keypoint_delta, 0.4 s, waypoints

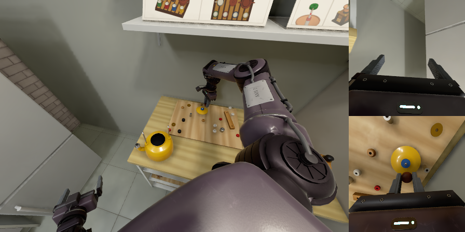R 234 576 633, 0 100 0, -28 0 96, 25. L -382 564 109, -43 47 77, -89 -9 -44, 110. Base. Head -35 48. Camera 649, 0 74 67, 100 0 0

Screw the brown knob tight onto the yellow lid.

R494501498492499524507499475 L500500500 B500500500 E501500
